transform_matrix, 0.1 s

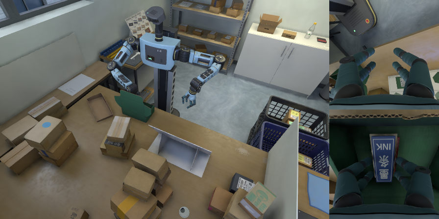R 454 -45 49, 0 0 -100, 4 100 0, 49, tips 19 -33 131, 19 32 131, -19 33 131, -19 -32 131. L 327 376 159, 0 -18 -98, 49 86 -16, 39, tips 18 27 131, 19 -28 131, -19 -28 131, -19 28 131. Base. Camera 1391 591 1186, -65 -25 -72, -39 92 3
right matrix: -0.999 0.040 0.002 0.454 0.040 0.999 -0.003 -0.045 -0.002 -0.003 -1.000 0.049; gripper: 0.049; thumb: 0.019 -0.033 0.131; index: 0.019 0.032 0.131; middle: -0.019 0.033 0.131; ring: -0.019 -0.032 0.131
left matrix: -0.871 0.491 -0.003 0.327 0.483 0.857 -0.178 0.376 -0.085 -0.157 -0.984 0.159; gripper: 0.039; thumb: 0.018 0.027 0.131; index: 0.019 -0.028 0.131; middle: -0.019 -0.028 0.131; ring: -0.019 0.028 0.131
base: 0.000 0.000 0.000

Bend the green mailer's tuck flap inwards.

right matrix: -0.999 0.040 0.002 0.454 0.040 0.999 -0.003 -0.045 -0.002 -0.003 -1.000 0.053; gripper: 0.051; thumb: 0.019 -0.034 0.131; index: 0.019 0.033 0.131; ring: -0.019 -0.034 0.131
left matrix: -0.871 0.491 -0.003 0.327 0.484 0.857 -0.178 0.376 -0.085 -0.156 -0.984 0.159; ring: -0.019 0.029 0.131
